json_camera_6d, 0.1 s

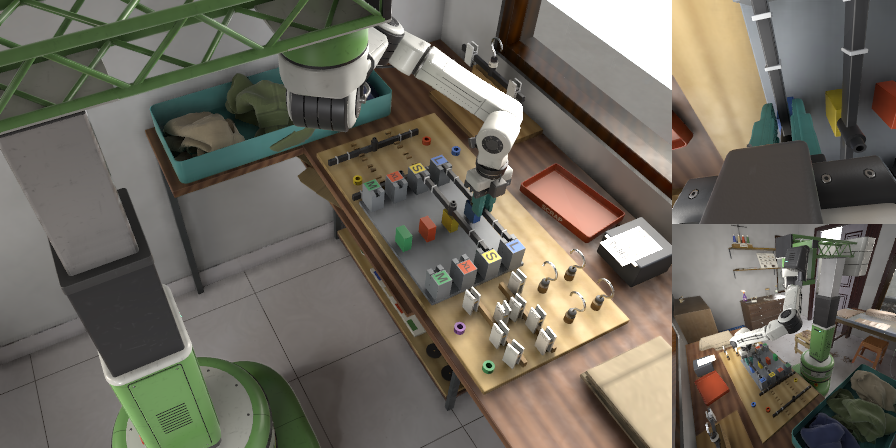R 347 -39 1543, 2 67 75, -89 35 -29, 18. Base. Camera 1223, -2 -66 -75
{"arm": {"position": [0.347, -0.039, 1.543], "rotation": [0.451, 0.659, -0.602, -0.892, 0.350, -0.285], "gripper": 0.018}, "base": [0.000, 0.000, 0.000]}

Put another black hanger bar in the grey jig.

{"arm": {"position": [0.347, -0.039, 1.543], "rotation": [0.451, 0.659, -0.602, -0.892, 0.349, -0.285], "gripper": 0.019}, "base": [0.000, 0.000, 0.000]}
